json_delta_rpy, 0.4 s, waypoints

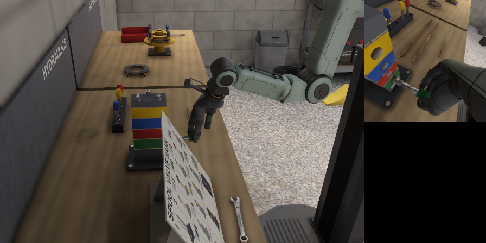R 541 51 86, 25 33 -91, 0 -94 -34, 17, tips 20 37 148, 31 74 150, 8 73 149, -13 52 67. Base. Camera 676 1062 733, -8 -86 -50, -100 9 1

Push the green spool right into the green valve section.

{"arm": {"position": {"x": 20.4, "y": 0.0, "z": 1.0}, "rotation": {"roll": 0.0, "pitch": -0.1, "yaw": 0.0}, "grip": 0.03, "thumb": {"thumb_x": 2.0, "thumb_y": 23.2, "thumb_z": -7.2}, "index": {"index_x": -1.9, "index_y": -12.7, "index_z": -4.2}, "middle": {"middle_x": -0.7, "middle_y": -11.7, "middle_z": -5.0}, "ring": {"ring_x": 0.0, "ring_y": 0.1, "ring_z": 0.0}}}
